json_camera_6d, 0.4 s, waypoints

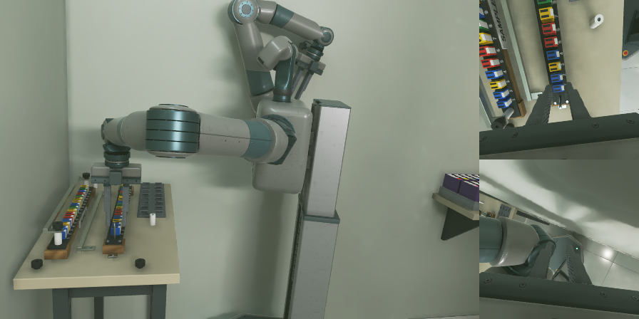R 226 -268 1628, -40 86 31, 84 21 50, 30. L -350 174 1107, -9 96 25, 98 3 22, 32. Base. Camera 545, 9 -96 -25
{"right": {"position": [0.226, -0.268, 1.628], "rotation": [-0.366, -0.460, 0.809, 0.838, 0.214, 0.501], "gripper": 0.030}, "left": {"position": [-0.350, 0.174, 1.107], "rotation": [-0.202, -0.263, 0.943, 0.975, 0.032, 0.218], "gripper": 0.032}, "base": [0.000, 0.000, 0.000]}

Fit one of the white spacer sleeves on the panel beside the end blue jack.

{"right": {"position": [0.226, -0.268, 1.628], "rotation": [-0.366, -0.460, 0.809, 0.838, 0.215, 0.501], "gripper": 0.030}, "left": {"position": [-0.279, 0.141, 1.243], "rotation": [-0.201, -0.261, 0.944, 0.976, 0.031, 0.217], "gripper": 0.032}, "base": [0.000, 0.000, 0.000]}
